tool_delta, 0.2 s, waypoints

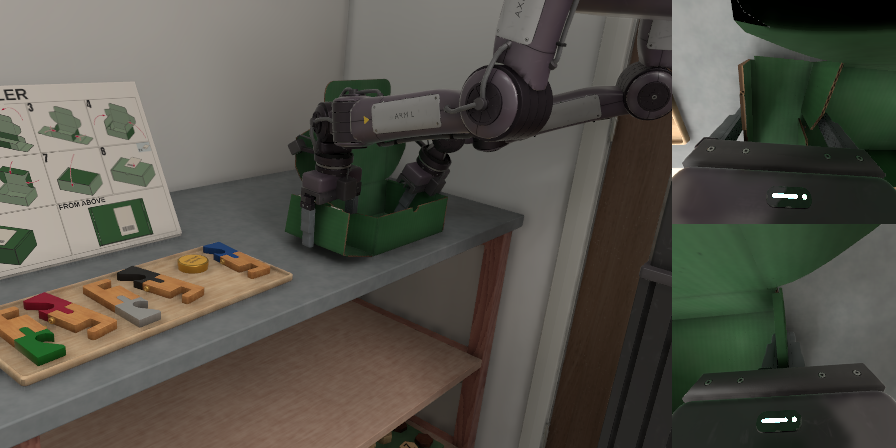R 177 400 1306, -33 90 30, 68 0 74, 9. L 17 389 1097, 1 100 7, 68 -6 73, 100. Base. Camera 422, 2 32 95, 100 -8 0

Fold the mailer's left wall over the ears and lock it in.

R496500505500501500491 L501499501 B500500500
